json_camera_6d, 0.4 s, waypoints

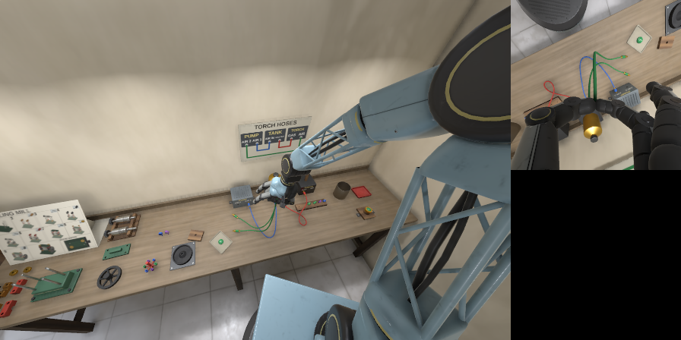R 98 151 812, -16 61 77, -96 -29 2, 0, tips 0 -12 159, 30 95 176, 0 8 161, -30 94 176. Base. Head 15 45. Camera 1814, 0 -71 -71
{"arm": {"position": [0.098, 0.151, 0.812], "rotation": [-0.237, 0.737, -0.634, -0.958, -0.287, 0.024], "gripper": 0.000, "thumb": [0.000, -0.012, 0.159], "index": [0.030, 0.095, 0.176], "middle": [0.000, 0.008, 0.161], "ring": [-0.030, 0.094, 0.176]}, "base": [0.000, 0.000, 0.000], "head": [0.268, 0.784]}

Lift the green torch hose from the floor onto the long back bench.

{"arm": {"position": [0.214, 0.242, 0.864], "rotation": [-0.268, 0.654, -0.708, -0.944, -0.324, 0.058], "gripper": 0.000, "thumb": [0.000, 0.000, 0.151], "index": [0.030, 0.094, 0.176], "middle": [0.000, -0.013, 0.147], "ring": [-0.030, 0.094, 0.176]}, "base": [0.000, 0.000, 0.000], "head": [0.268, 0.785]}
